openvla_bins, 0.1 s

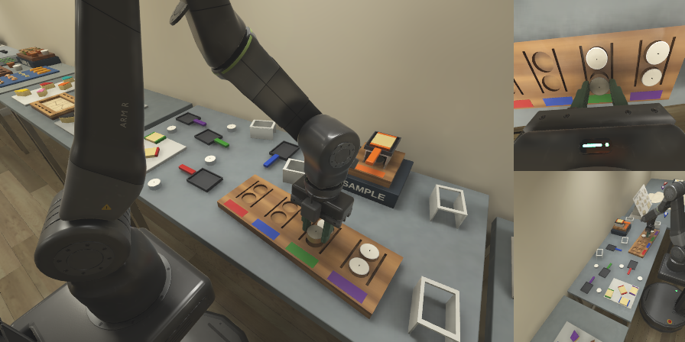R 129 131 553, 5 78 62, 73 40 -56, 37. Base. Camera 512, -5 -78 -62

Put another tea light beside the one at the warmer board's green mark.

128 129 128 128 128 128 80 128 128 128
